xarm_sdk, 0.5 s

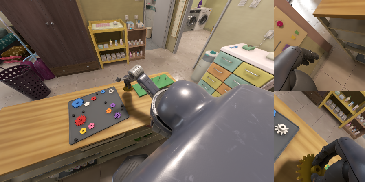R 470 -407 903, 0 0 -100, 92 -39 1, 13, tips 14 31 124, 23 59 125, 6 60 125, -10 43 56, -22 42 51. L 331 410 875, 0 0 -100, -87 -50 0, 96, tips 15 12 123, 21 -106 124, 4 -106 125, -13 -107 122, -28 -104 102. Base. Head -50 48. Camera 83 -61 1418, 43 -51 -74, -76 -65 0
right.set_servo_cartesian([470.0, -407.4, 903.0, 179.7, 0.0, 67.2])
right.set_gripper_position(119)
right.move_thumb(14.3, 30.7, 123.9)
right.move_index(23.2, 58.7, 124.9)
right.move_middle(6.4, 59.6, 125.3)
right.move_ring(-10.0, 42.7, 56.1)
right.move_little(-21.8, 41.6, 51.2)
left.set_servo_cartesian([331.3, 410.0, 875.1, 180.0, 0.3, -59.9])
left.set_gripper_position(850)
left.move_thumb(15.1, 12.0, 123.1)
left.move_index(21.1, -105.7, 124.2)
left.move_middle(4.0, -106.2, 125.3)
left.move_ring(-12.5, -106.9, 121.5)
left.move_little(-28.1, -104.4, 102.2)
base.move(0.0, 0.0, 0.0)
head.move(-49.6, 47.8)

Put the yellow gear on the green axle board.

right.set_servo_cartesian([424.8, -511.4, 901.6, 180.1, 0.1, 60.8])
right.set_gripper_position(0)
right.move_thumb(15.3, 41.6, 120.9)
right.move_index(22.4, 54.2, 123.3)
right.move_middle(6.2, 54.7, 123.3)
right.move_ring(-10.1, 42.9, 55.8)
right.move_little(-21.2, 40.8, 51.7)
left.set_servo_cartesian([331.3, 410.1, 875.3, 180.0, 0.3, -59.9])
base.move(0.0, 0.1, 0.0)
